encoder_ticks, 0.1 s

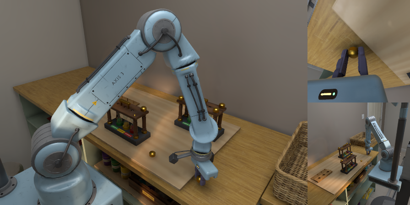R joints 24 41 -13 122 20 23 -33, 413 -239 27, 0 0 -100, 50 86 0, 25. Torso joints 571. Base. Camera -135 -514 614, 67 59 -45, 65 -76 -1
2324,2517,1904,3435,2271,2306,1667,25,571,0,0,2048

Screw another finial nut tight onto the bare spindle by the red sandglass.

2278,2494,1907,3477,2288,2283,1699,0,571,0,0,2048
